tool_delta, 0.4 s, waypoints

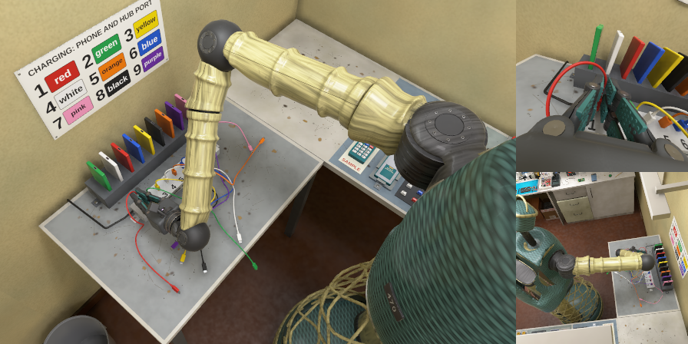R -271 1039 549, -75 29 60, 63 0 78, 7. Camera 1117, 6 84 53, 100 -7 0

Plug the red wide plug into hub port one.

R497500503500500500498
